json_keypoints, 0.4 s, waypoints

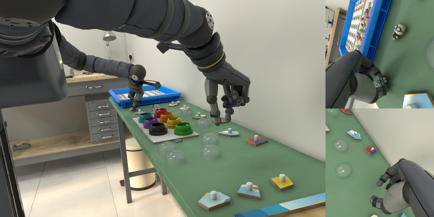R 471 -310 137, 0 0 -100, 91 42 0, 12, tips 15 28 124, 15 66 125, 7 44 74, -10 41 66, -21 39 60. L 411 472 16, -36 19 -91, -45 -89 0, 5, tips 15 -32 124, 16 -61 125, 6 -44 71, -10 -40 62, -21 -39 57. Base. Camera 179 -829 301, 27 94 -22, 95 -30 -8
{"right": {"points": [470.8, -309.3, 257.5, 456.0, -316.6, 137.5, 485.2, -302.9, 137.4], "thumb": [14.9, 27.6, 124.2], "index": [15.0, 65.9, 125.5], "middle": [6.7, 43.7, 74.3], "ring": [-10.0, 40.6, 66.3], "little": [-21.1, 38.9, 59.7]}, "left": {"points": [453.7, 450.1, 125.9, 404.9, 461.3, 16.1, 416.1, 483.4, 16.2], "thumb": [14.9, -32.5, 124.3], "index": [15.7, -60.9, 125.3], "middle": [6.4, -43.7, 70.8], "ring": [-9.8, -40.0, 62.4], "little": [-21.3, -39.0, 56.5]}, "base": [0.0, 0.0, 0.000]}

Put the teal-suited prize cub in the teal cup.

{"right": {"points": [471.0, -309.3, 257.8, 456.0, -316.7, 137.8, 485.6, -302.8, 137.7], "thumb": [15.2, 27.9, 124.6], "index": [15.0, 66.0, 125.4], "middle": [6.6, 43.7, 74.5], "ring": [-10.1, 40.7, 66.5], "little": [-20.8, 38.8, 59.6]}, "left": {"points": [444.0, 428.8, 157.0, 405.5, 442.4, 43.7, 416.5, 459.0, 43.7], "thumb": [15.5, -38.1, 122.8], "index": [16.3, -55.8, 123.8], "middle": [6.4, -43.6, 68.3], "ring": [-9.8, -40.9, 60.9], "little": [-21.2, -39.9, 55.1]}}
